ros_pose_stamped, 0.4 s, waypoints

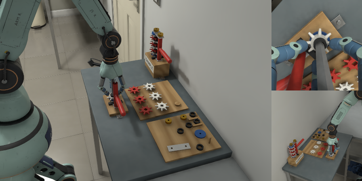R 341 63 66, 0 4 -100, 94 35 2, 37, tips 0 -25 146, 27 15 146, -21 12 146. Base. Camera 172 -846 771, 23 76 -61, 96 -29 0
pose: {position: {x: 0.3415, y: 0.0633, z: 0.0661}, orientation: {x: -0.569, y: -0.822, z: -0.019, w: 0.011}}
gripper: {position: 0.0374}
thumb: {thumb_x: 0.0000, thumb_y: -0.0246, thumb_z: 0.1463}
index: {index_x: 0.0266, index_y: 0.0155, index_z: 0.1464}
middle: {middle_x: -0.0214, middle_y: 0.0124, middle_z: 0.1462}
base: {forward: 0.0000, left: 0.0000, turn_left: 0.000}

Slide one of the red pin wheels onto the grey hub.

pose: {position: {x: 0.3414, y: 0.0633, z: 0.0782}, orientation: {x: -0.569, y: -0.822, z: -0.019, w: 0.011}}
gripper: {position: 0.0477}
thumb: {thumb_x: 0.0000, thumb_y: -0.0335, thumb_z: 0.1462}
index: {index_x: 0.0295, index_y: 0.0173, index_z: 0.1464}
middle: {middle_x: -0.0290, middle_y: 0.0172, middle_z: 0.1463}
base: {forward: -0.0001, left: 0.0001, turn_left: 0.000}
